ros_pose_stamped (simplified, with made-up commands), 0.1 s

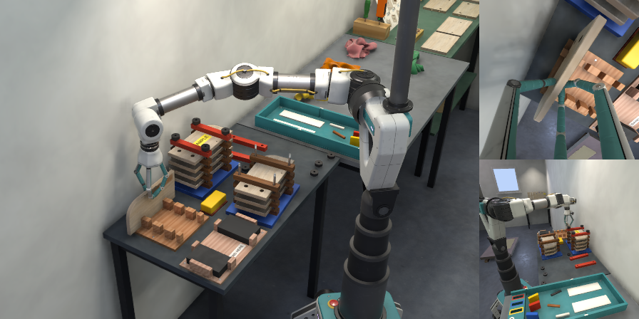R 749 -158 106, 5 -4 -100, -78 62 -7, 8, tips 0 -13 197, 4 8 195, -4 8 196. Base. Camera 631 1566 1437, -9 -82 -57, -99 11 0
pose: {position: {x: 0.7486, y: -0.1585, z: 0.1055}, orientation: {x: -0.432, y: 0.901, z: -0.031, w: 0.014}}
gripper: {position: 0.0080}
thumb: {thumb_x: 0.0000, thumb_y: -0.0134, thumb_z: 0.1969}
index: {index_x: 0.0039, index_y: 0.0081, index_z: 0.1955}
middle: {middle_x: -0.0036, middle_y: 0.0082, middle_z: 0.1956}
base: {forward: 0.0000, left: 0.0000, turn_left: 0.000}

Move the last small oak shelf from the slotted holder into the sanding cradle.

pose: {position: {x: 0.7484, y: -0.1592, z: 0.1104}, orientation: {x: -0.432, y: 0.901, z: -0.032, w: 0.015}}
gripper: {position: 0.0583}
thumb: {thumb_x: 0.0000, thumb_y: 0.0254, thumb_z: 0.1791}
index: {index_x: -0.0351, index_y: -0.0200, index_z: 0.1685}
middle: {middle_x: 0.0354, middle_y: -0.0210, middle_z: 0.1686}
base: {forward: -0.0001, left: 0.0000, turn_left: 0.000}
